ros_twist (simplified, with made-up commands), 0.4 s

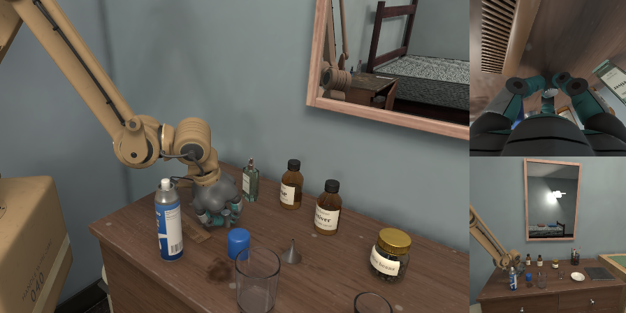R 580 -10 35, 30 18 -94, 81 47 34, 16, tips 0 -16 118, 17 10 121, -17 10 122. Camera 497 -667 501, 15 89 -43, 99 -16 1

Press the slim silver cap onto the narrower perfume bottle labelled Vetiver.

twist: {linear: {x: 0.012, y: 0.019, z: 0.116}, angular: {x: -0.01, y: 0.02, z: 0.00}}
gripper: {position: 0.000}
thumb: {thumb_x: 0.000, thumb_y: 0.002, thumb_z: 0.000}
index: {index_x: -0.004, index_y: -0.003, index_z: -0.003}
middle: {middle_x: 0.004, middle_y: -0.003, middle_z: -0.006}
